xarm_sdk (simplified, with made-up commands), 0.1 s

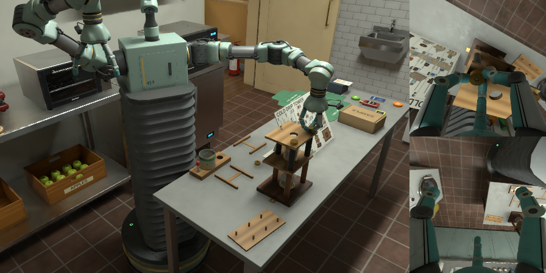R 364 -267 607, 0 0 -100, 0 100 0, 142, tips 0 -82 147, 71 41 147, -71 41 147. L 553 512 299, 0 0 -100, 98 -18 0, 22, tips 0 17 143, 8 -19 143, -19 1 143. Base. Camera 1543 -372 1001, -80 33 -51, 38 92 -1
right.set_servo_cartesian([363.6, -266.5, 607.3, 179.9, 0.0, -180.0])
right.set_gripper_position(850)
right.move_thumb(0.0, -81.8, 146.7)
right.move_index(70.7, 40.8, 146.7)
right.move_middle(-70.7, 40.8, 146.7)
left.set_servo_cartesian([553.5, 512.4, 299.3, 179.9, 0.0, 79.6])
left.set_gripper_position(129)
left.move_thumb(0.0, 17.1, 142.6)
left.move_index(8.4, -18.8, 143.0)
left.move_middle(-18.7, 0.9, 142.8)
base.move(0.0, 0.0, 0.0)

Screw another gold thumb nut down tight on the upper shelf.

right.set_servo_cartesian([363.4, -266.7, 607.3, 179.9, -0.1, -180.0])
left.set_servo_cartesian([553.5, 512.9, 301.5, 179.5, -0.2, 67.1])
left.set_gripper_position(173)
left.move_thumb(0.0, -12.2, 122.3)
left.move_index(-20.7, 18.0, 105.9)
left.move_middle(26.3, 9.8, 105.8)
base.move(0.1, 0.1, 0.0)
